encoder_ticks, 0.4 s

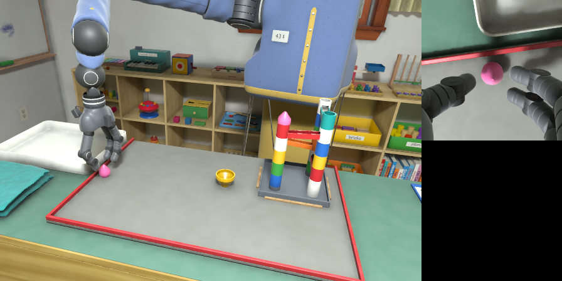R joints 110 50 -126 100 -68 8 -43, 762 -414 70, 0 0 -100, -100 -1 0, 40, tips 0 -32 177, 15 32 178, -15 31 178. Torso joints 632. Base. Camera 1354 229 548, -81 -38 -44, -44 90 3
3297,2620,614,3188,1275,2142,1561,40,0,-32,177,15,32,178,-15,31,178,632,0,0,2048

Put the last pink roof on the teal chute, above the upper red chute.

3274,2616,605,3182,1302,2124,1561,28,0,-24,177,15,26,178,-15,24,178,631,0,0,2048
